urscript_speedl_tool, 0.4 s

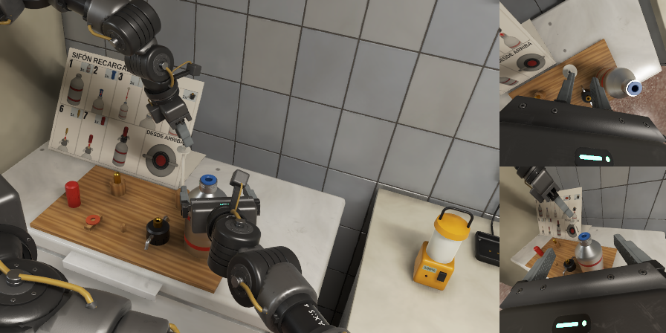R -7 584 717, -17 26 95, 98 0 18, 110. L -89 596 920, 33 93 18, 48 0 -88, 30. Base. Camera 842, 6 58 81, 99 -10 0

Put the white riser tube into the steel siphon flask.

speedl(in_tool([0.000, 0.000, 0.000, 0.00, 0.00, 0.00]), a=5) # right
rq_move(0) # right
speedl(in_tool([-0.003, -0.051, 0.004, 0.04, 0.01, -0.08]), a=5) # left
rq_move(185) # left
set_base([0.000, 0.000, 0.000])
